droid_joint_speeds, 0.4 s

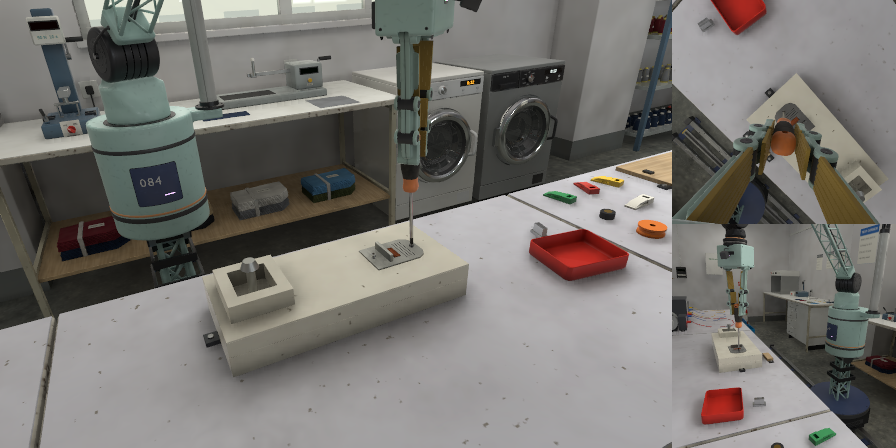R joints -23 45 74 0 61 -16, 881 364 248, 0 0 -100, 63 -77 -1, 31. Torso joints 146. Camera 1455 -29 461, -82 36 -45, 43 90 -5

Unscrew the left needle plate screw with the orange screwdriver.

[0.00, 0.00, 0.00, 0.01, 0.00, -1.57, 0.99, 0.000]
